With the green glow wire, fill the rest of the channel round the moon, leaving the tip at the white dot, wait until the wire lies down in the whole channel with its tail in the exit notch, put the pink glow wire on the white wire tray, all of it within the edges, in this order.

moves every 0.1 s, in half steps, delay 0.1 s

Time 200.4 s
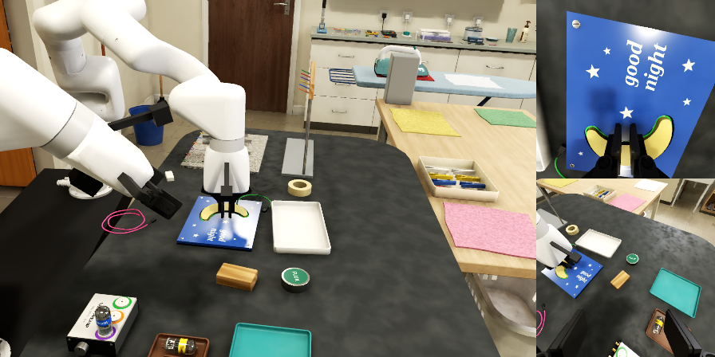C526 R466583400564570532545500411089e325557360 L483634475501600500400501493010e391537517

hold
L500502500
L499498498500498500514
L500488496500488500500
L500478491500476500528
L500476491500468500500
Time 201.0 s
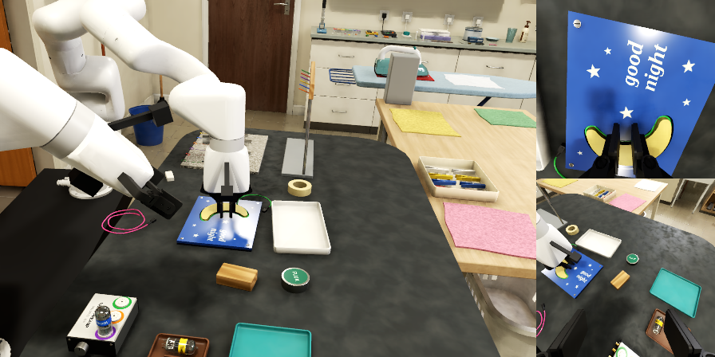C526 R466583400564570532545500411089e325557360 L483633475500600500401500490021e391537517

L498482492500468500515
L498488492500468500500
L498490492501470502500
L499494494501480502500
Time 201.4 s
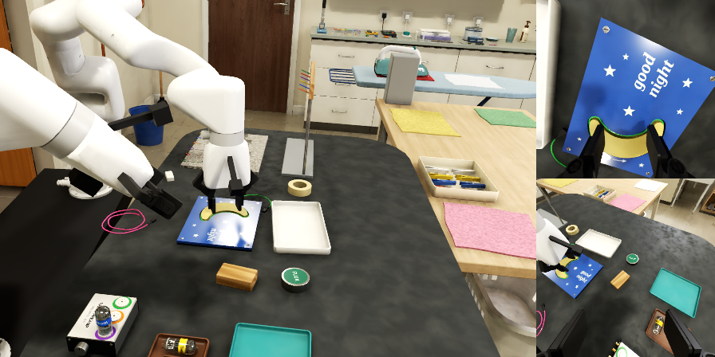C526 R466583400564570532545500411089e325557360 L483629473501600500406501466053e390537516

L501496497500490500500
hold
hold
hold
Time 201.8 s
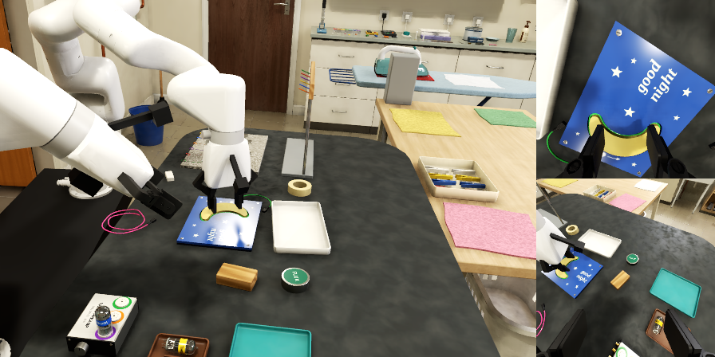C526 R466583400564570532545500411089e325557360 L483628472500600500409500460053e390538516

L485494506493494495505
L469486509485486488509
L458482515478480484500e467448601
L458484515479480486505e482454620
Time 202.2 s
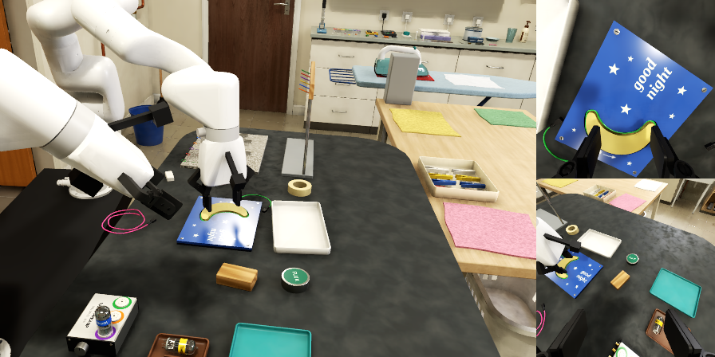C526 R466583400563570532545500411089e325557360 L480627473504600495410502456062e386534521

L458486515480480488500
L457486513478480489504
L455490512477480490500
L457486509477482490500
